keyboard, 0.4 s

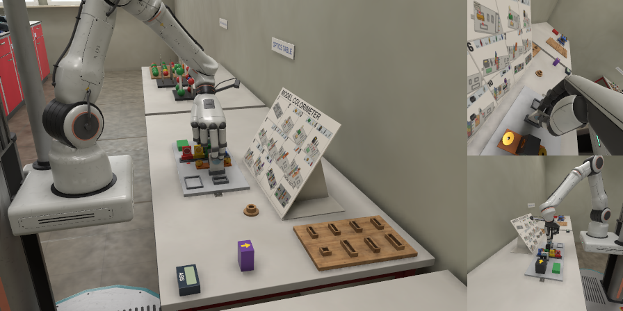R -60 506 1184, 0 100 -2, 16 -2 -99, 4, tips 21 53 176, 34 77 178, 9 79 178, -15 61 79, -32 60 72. Base. Camera 592, 0 40 92, 100 1 0

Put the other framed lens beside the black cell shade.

> f8 x4
